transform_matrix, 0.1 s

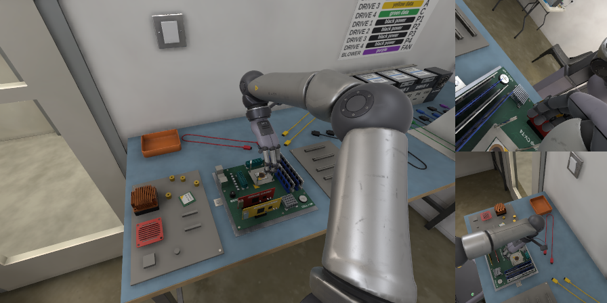R 420 -341 81, 0 0 -100, -98 20 0, 68, tips 13 -1 105, 17 79 105, 3 80 105, -11 80 102. Base. Head -30 42. Camera 123 -44 476, 64 -37 -67, -50 -87 0
matrix: -0.196 -0.981 -0.004 0.420 -0.981 0.196 0.000 -0.341 0.001 0.004 -1.000 0.081; gripper: 0.068; thumb: 0.013 -0.001 0.105; index: 0.017 0.079 0.105; middle: 0.003 0.080 0.105; ring: -0.011 0.080 0.102
base: 0.000 0.000 0.000
head: -0.525 0.732

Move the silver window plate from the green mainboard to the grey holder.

matrix: -0.194 -0.981 -0.004 0.420 -0.981 0.194 -0.001 -0.341 0.001 0.004 -1.000 0.071; gripper: 0.060; thumb: 0.013 0.002 0.105; index: 0.017 0.074 0.105; middle: 0.003 0.075 0.105; ring: -0.011 0.077 0.102
head: -0.527 0.732
